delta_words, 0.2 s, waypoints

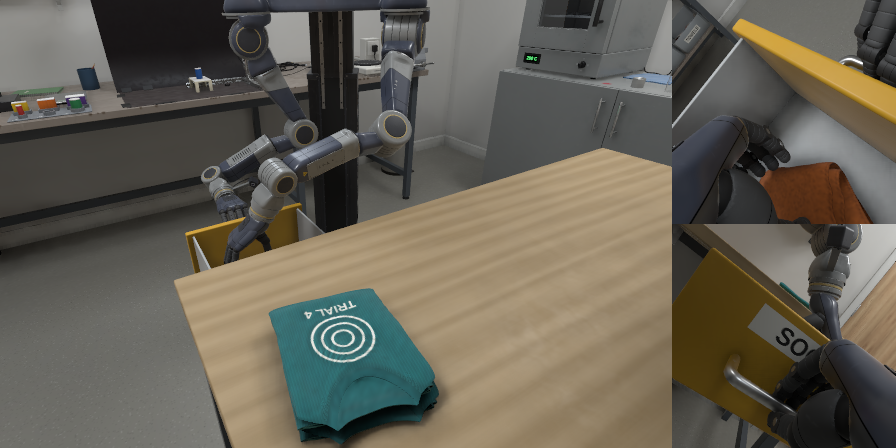R -257 573 952, 31 78 -54, 38 -62 -69, 1, tips 16 40 124, 22 55 125, 4 56 125, -12 59 121, -27 57 109. L -214 564 813, 16 99 4, 96 -17 22, 55, tips 15 -12 124, 21 -82 126, 4 -82 125, -13 -82 122, -28 -84 110. Base. Camera 1255, -1 49 87, 100 2 0

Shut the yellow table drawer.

R right 2 up 2 tipaway 0t506518493i500495498m500498499r500496498l500499499 L up 1 open 1t500500500i500500500m500500500r500501500l499501500 B500500500
